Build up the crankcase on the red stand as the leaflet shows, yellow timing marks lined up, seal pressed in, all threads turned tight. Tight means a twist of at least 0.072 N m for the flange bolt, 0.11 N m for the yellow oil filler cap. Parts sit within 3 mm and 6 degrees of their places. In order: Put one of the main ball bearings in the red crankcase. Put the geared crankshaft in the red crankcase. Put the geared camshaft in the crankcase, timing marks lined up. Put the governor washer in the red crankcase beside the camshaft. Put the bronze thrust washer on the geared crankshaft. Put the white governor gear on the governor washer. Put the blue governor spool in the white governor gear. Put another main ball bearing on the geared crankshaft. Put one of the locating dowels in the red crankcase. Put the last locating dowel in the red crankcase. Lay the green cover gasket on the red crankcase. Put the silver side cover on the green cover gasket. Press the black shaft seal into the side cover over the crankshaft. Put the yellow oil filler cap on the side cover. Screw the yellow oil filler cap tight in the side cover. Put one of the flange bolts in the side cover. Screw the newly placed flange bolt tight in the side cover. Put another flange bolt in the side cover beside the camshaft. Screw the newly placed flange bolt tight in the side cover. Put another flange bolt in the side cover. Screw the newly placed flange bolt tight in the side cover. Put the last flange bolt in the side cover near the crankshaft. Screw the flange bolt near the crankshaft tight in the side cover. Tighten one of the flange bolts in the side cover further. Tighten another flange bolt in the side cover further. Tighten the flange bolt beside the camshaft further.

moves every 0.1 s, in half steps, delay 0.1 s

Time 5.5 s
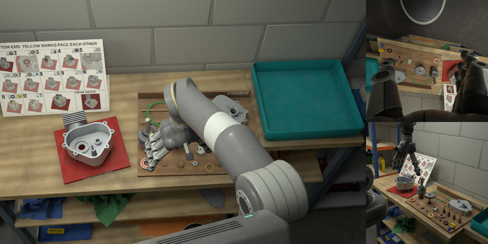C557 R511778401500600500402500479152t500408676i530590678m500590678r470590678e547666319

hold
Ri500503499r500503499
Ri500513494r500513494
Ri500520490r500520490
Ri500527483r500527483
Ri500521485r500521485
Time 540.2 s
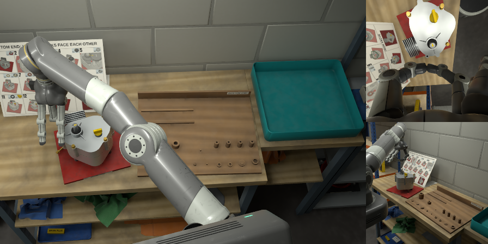C557 R414796447503600500477500403000t500488659i530624657m500509661r470624657e487738385

R500500500502594499500i500493506r500493506e500508500
R500500500502594499500t500502499i500492506r500492506
R499500502502592501500i500493506r500493505
R500500500502562501500i500493505r500494505
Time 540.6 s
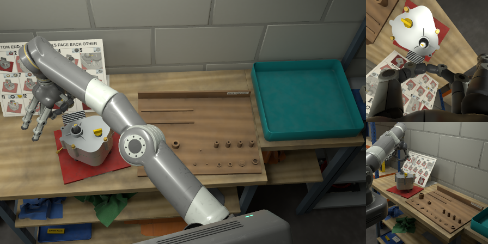C557 R413796447503600499418502443000t500488658i530617663m500507660r470617663e486740385

R502498501502524501500r500495503
Rr500496503
Ri500499501
Rt500501499
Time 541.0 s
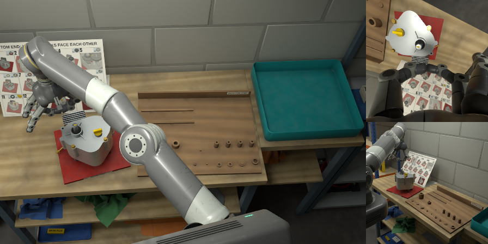C557 R413796447503600500408502460000t500488658i530611667m500508660r470611667e487739385

R502498501500494500500t500500499i500502499m500500499r500502498
R502498501500486500500t500496500i500508494m500505500r500508494
R500498500498458499500t500493500i500512490m500509500r500513490
R500500500498426499500i500511491m500508500
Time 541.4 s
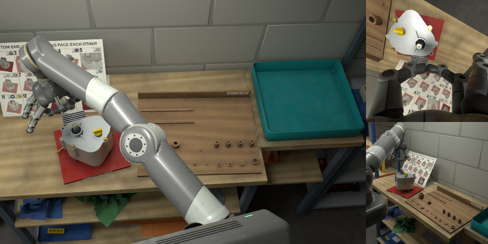C557 R414795447503600500412502452001t500486658i530616664m500510660r470616664e486739385

R501502498498408499500r500507495
R502500499498404499500t500499500
R502498501496404501500
R500500500496404501500
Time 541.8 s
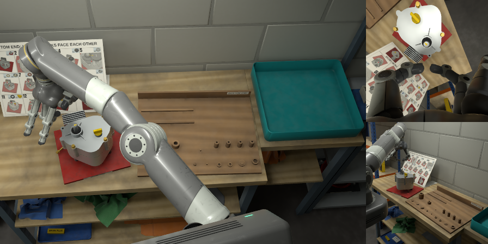C557 R414795447503600500464501407012t500481658i530625657m500517660r470624657e487738385

R500502500498428499500
R502500501500468500500r500502498
hold
R500500500500500500500
